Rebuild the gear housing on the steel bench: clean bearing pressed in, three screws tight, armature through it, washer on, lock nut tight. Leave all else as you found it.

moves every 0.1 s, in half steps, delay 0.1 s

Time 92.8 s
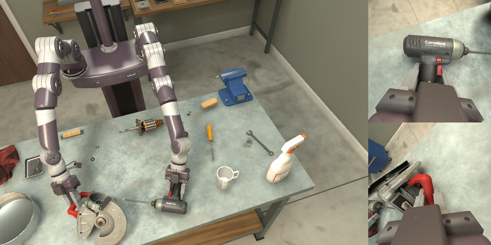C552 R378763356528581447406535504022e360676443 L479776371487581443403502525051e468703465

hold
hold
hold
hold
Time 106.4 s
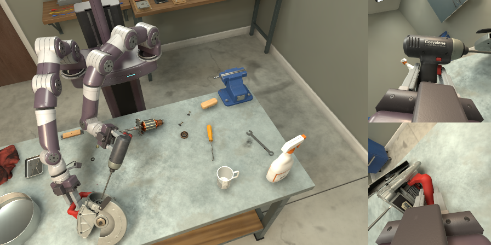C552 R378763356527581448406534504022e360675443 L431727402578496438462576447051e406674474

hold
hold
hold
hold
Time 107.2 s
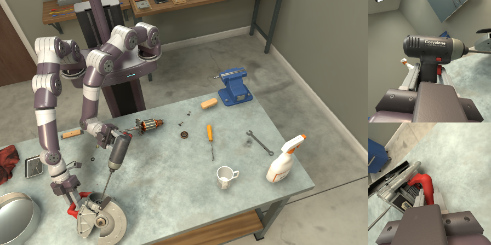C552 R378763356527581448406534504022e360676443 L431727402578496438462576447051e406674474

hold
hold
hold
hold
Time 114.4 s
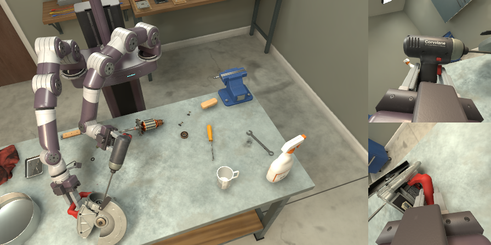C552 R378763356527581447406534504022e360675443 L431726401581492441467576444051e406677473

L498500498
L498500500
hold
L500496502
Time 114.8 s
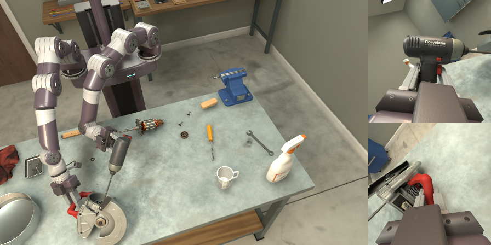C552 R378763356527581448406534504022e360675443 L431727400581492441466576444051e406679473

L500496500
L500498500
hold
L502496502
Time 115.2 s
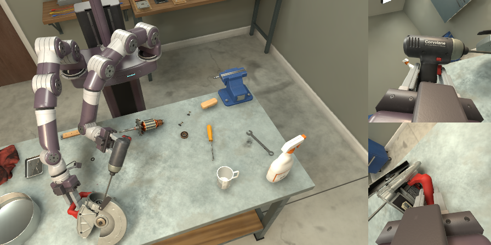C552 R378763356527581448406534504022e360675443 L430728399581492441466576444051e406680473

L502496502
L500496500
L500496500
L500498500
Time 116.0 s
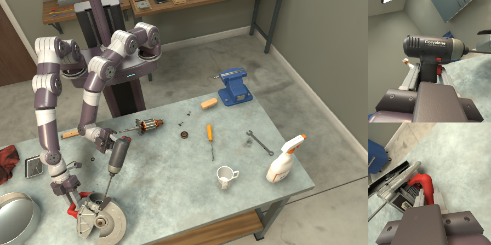C552 R378763356527580447406535504022e360676443 L430728398581492442467575443051e406681472

L500500500
hold
L500498500
L498498498
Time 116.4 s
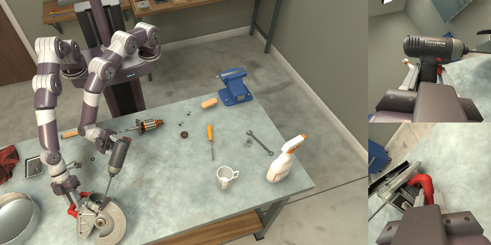C552 R378763356527581447406535504022e360676443 L430729398581492442467575443051e406682472

hold
L498500500
L500500500
L500500500
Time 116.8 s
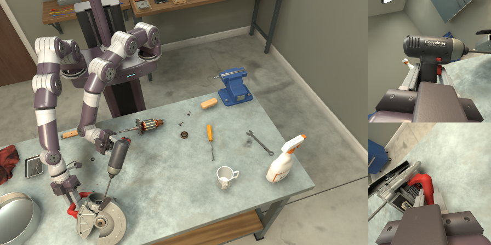C552 R378763356527580447406535505022e360676443 L430729397581492442467575443051e405683472

L500498500
hold
hold
hold
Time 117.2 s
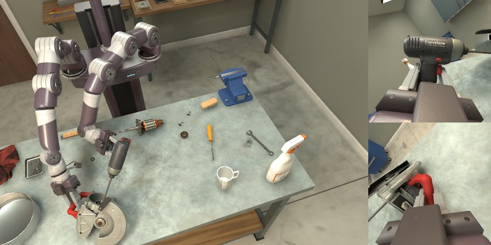C552 R378763356527581447406535505022e360675443 L430730397581492442467575443051e405683472

L501494504
L503490507
L504486511
L505482517
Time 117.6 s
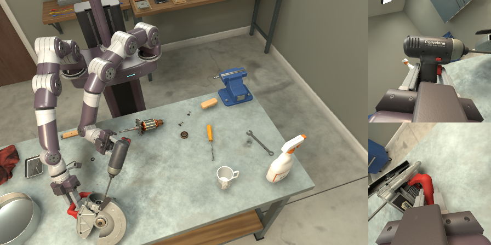C552 R378763356527580447406535504022e360676443 L430729398580492441467576444051e406681472

L500478522
L495480526
L487484528
L481486527
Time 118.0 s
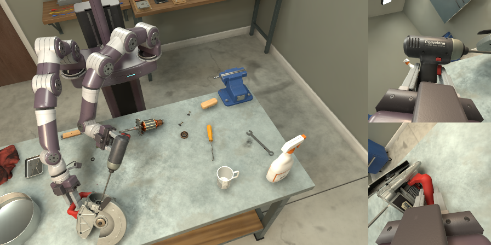C552 R378763356527580447406535504022e360676443 L429726402580492441466576445051e405677474

L479490525
L480494519
L485496514
L490498508
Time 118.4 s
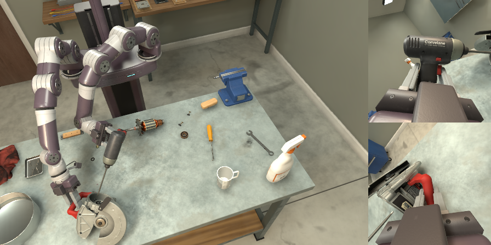C552 R378763356527580447406535504022e360676443 L424725406580492441467576444051e401676477

L497498504
L500496500
hold
hold
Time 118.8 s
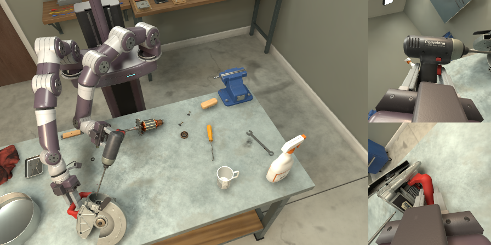C552 R378763356527580447406535504022e360676443 L423726406580492441467576444051e401677477

L501494504
hold
hold
hold
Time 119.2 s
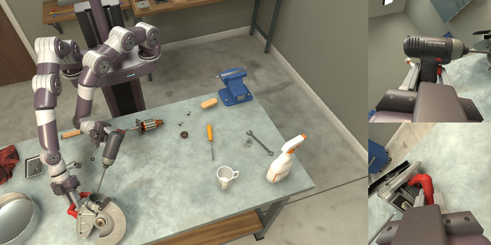C552 R378763356527580447406535504022e360676443 L423726406580492441467576444051e401677477

hold
hold
hold
hold
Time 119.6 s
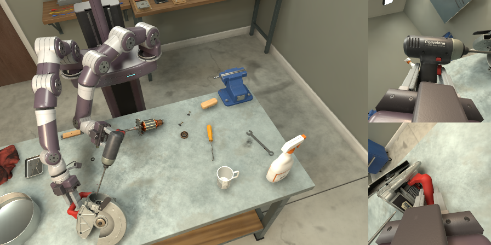C552 R378763356527580447406535504022e360676443 L423726406580492441467576444051e401677477

hold
hold
hold
hold
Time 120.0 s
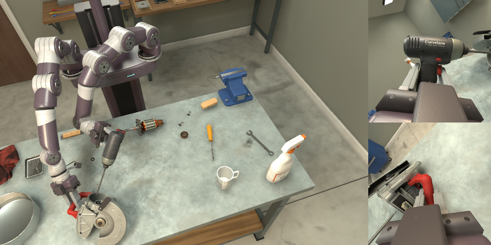C552 R378763356527580447406535504022e360676443 L423726406580492441467576444051e401677477

hold
hold
hold
hold
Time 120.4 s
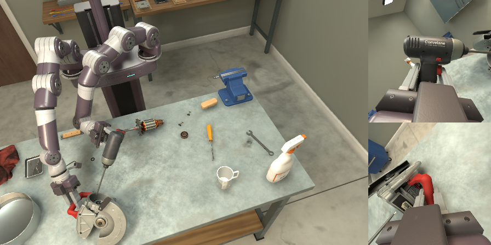C552 R378763356527580447406535504022e360676443 L423726406580492441467576444051e401677477

L502494502
L502496500
L500496500
L500496498
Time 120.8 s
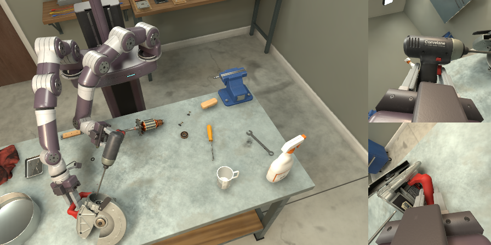C552 R378763356527580447406535504022e360676443 L423726406580492441467576444051e401677476

L500498498
L500498500
L500498500
hold
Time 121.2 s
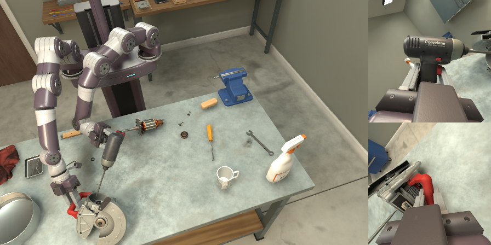C552 R378763356527580447406535504022e360675443 L423727405580492441467576444051e401678476

hold
hold
hold
hold
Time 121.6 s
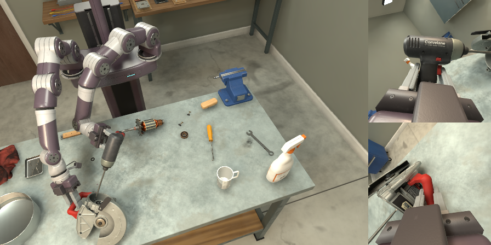C552 R378763356527580447406535504022e360676443 L423727405580492441467576444051e401679476

hold
hold
hold
hold
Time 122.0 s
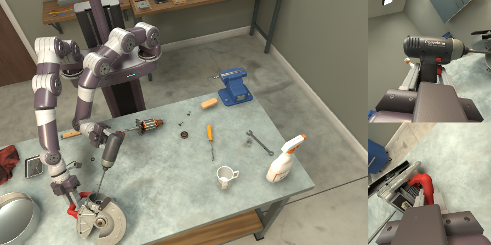C552 R378763356527580447406535504022e360676443 L423727405580492441467576444051e401679476

hold
hold
hold
hold
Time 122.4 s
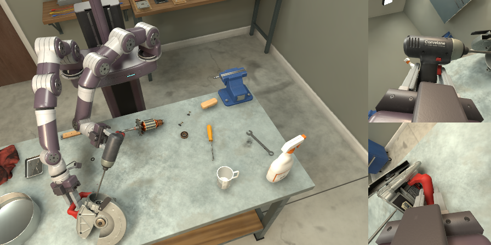C552 R378763356527580447406535504022e360676443 L423727405580492441467576444051e401679476

hold
hold
hold
hold
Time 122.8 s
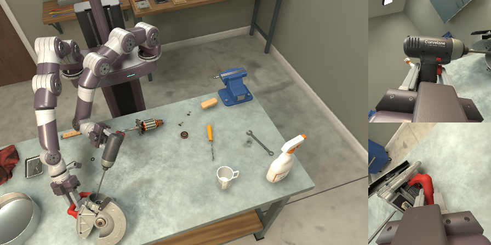C552 R378763356527580447406535504022e360676443 L423727405580492441467576444051e401679476

hold
hold
hold
hold
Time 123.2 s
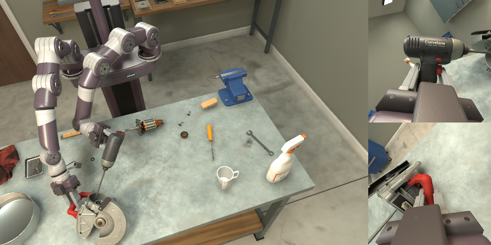C552 R378763356527580447406535504022e360676443 L423727405580492441467576444051e401679476

hold
hold
hold
L502494502
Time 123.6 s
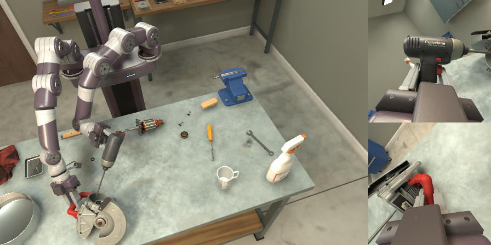C552 R378763356527580447406535504022e360676443 L423727405580492441467576444051e401679476

L500496500
hold
L500496502
L500496502
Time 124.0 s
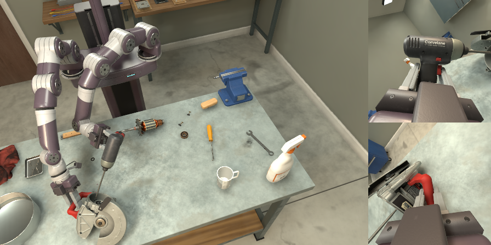C552 R378763356527580447406535504022e360675443 L422728404580492441467576444051e401680476

hold
L502496500
hold
L500496502
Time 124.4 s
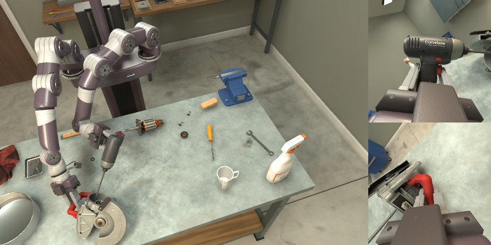C552 R378763356527580447406535504022e360676443 L422728404580492441467576444051e401680476

L500496502
L500496500
hold
L500498498
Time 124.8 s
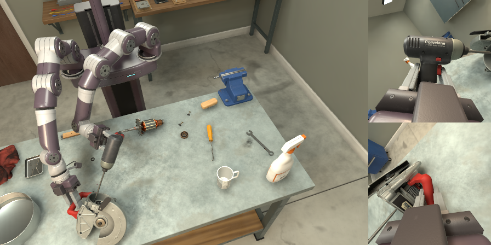C552 R378763356527581447406535505022e360676443 L422728403581492441467576444051e400681476

hold
L500498500
L500498500
L500498500
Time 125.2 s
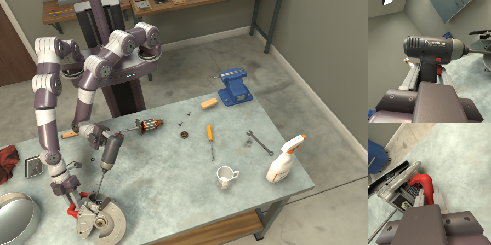C552 R378763356527581447406535505022e360676443 L422729403581492441467576444051e400682475

L498498498
hold
L500498498
L500498498
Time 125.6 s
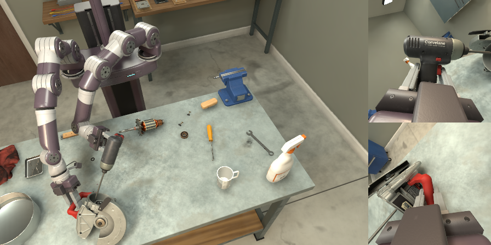C552 R378763356527581447406535505022e360676443 L422729402581492442467576444051e400683475

hold
L500498500
hold
hold
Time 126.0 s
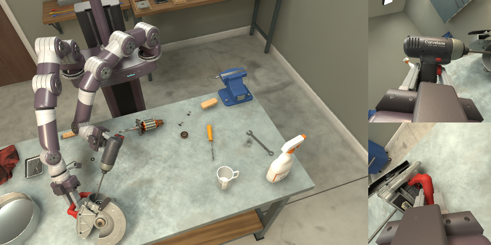C552 R378763356527580447406535505022e360676443 L422730402581492442467576444051e400684475

L500494502
L501492504
L503490507
L506486511
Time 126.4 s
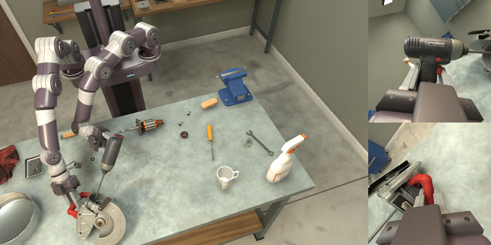C552 R378763356527580447406535505022e360676443 L422729402581492441467576444051e400683475

L509484516
L517484519
L523490520
L529498519
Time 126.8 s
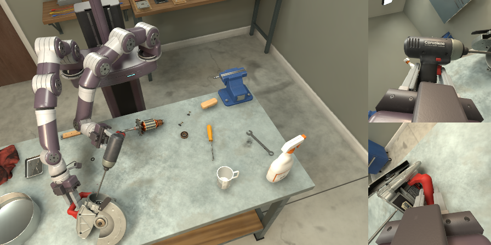C552 R378763356527580447406535504022e360676443 L424728405580492441466576444051e401679476

L531502518
L530506516
L525508511
L517508507
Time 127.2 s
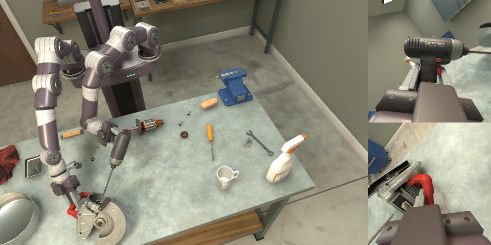C552 R378763356527580447406535504022e360676443 L430730408580492441466576444051e403677475

L509504504
L504500503
L502498502
L500496502
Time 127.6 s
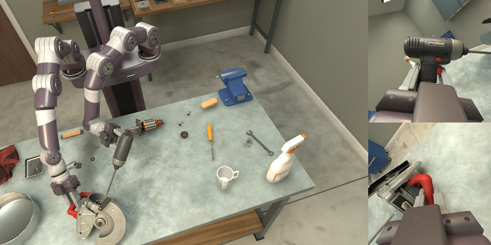C552 R378763356527580447406535504022e360675443 L432732408580492441467576444051e404678475

hold
hold
hold
hold
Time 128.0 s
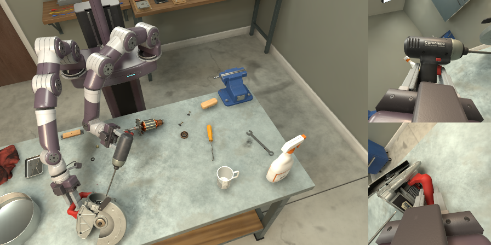C552 R378763356527580447406535504022e360676443 L432732408580492441467576444051e404678475

hold
hold
hold
hold
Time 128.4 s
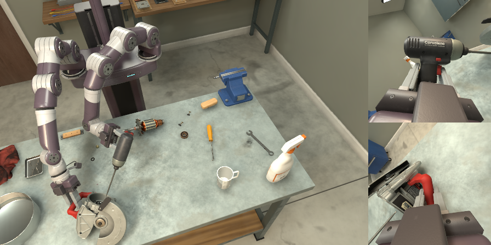C552 R378763356527580447406535504022e360676443 L432732408580492441467576444051e404678475

hold
hold
hold
hold
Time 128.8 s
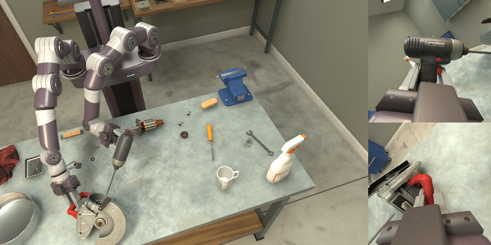C552 R378763356527580447406535504022e360676443 L432732408580492441467576444051e404678475

hold
hold
hold
hold
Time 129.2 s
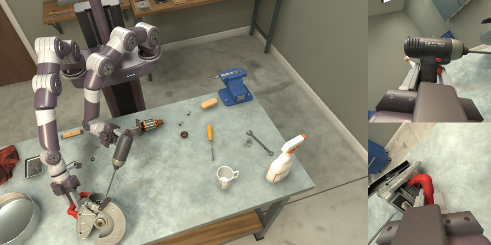C552 R378763356527580447406535504022e360676443 L432732408580492441467576444051e404678475

hold
hold
L504496503
L502496500
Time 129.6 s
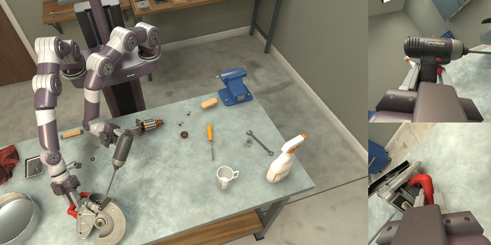C552 R378763356527580447406535504022e360676443 L432732408580492441467576444051e404678475

L502498498
L500498498
L500498498
L500498500
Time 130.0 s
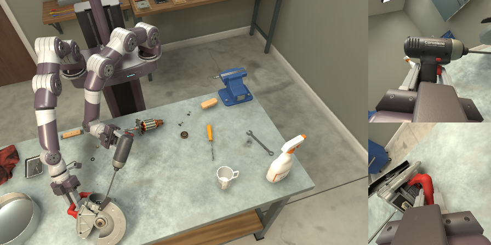C552 R378763356527580447406535504022e360675443 L432733407580492441467576444051e404680474

hold
hold
hold
hold
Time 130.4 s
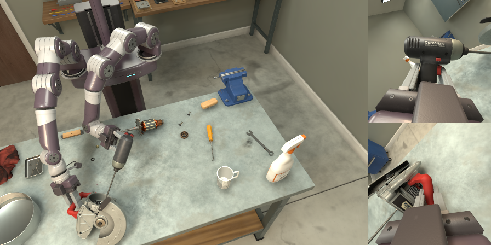C552 R378763356527580447406535504022e360676443 L432733406580492441467576444051e404680474

hold
hold
hold
hold
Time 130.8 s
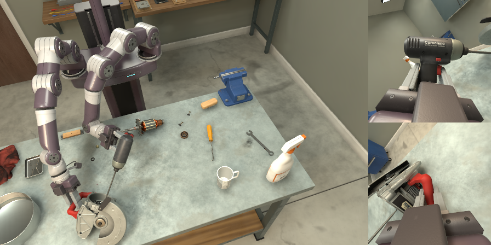C552 R378763356527580447406535504022e360676443 L432733406580492441467576444051e404680474

hold
hold
hold
hold
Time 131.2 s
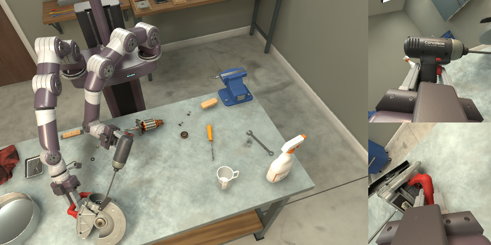C552 R378763356527580447406535504022e360676443 L432733406580492441467576444051e404680474

hold
hold
hold
hold
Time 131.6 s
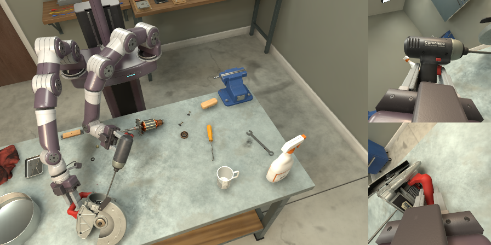C552 R378763356527580447406535504022e360676443 L432733406580492441467576444051e404680474

hold
hold
hold
L502496502
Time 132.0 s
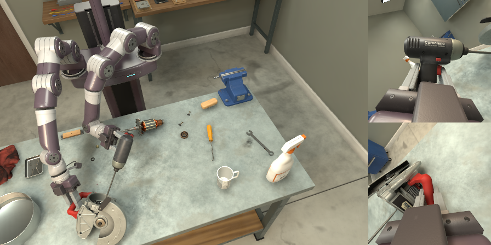C552 R378763356527580447406535504022e360676443 L432733406580492441467576444051e404680474

L500496502
L500496502
L500498500
hold
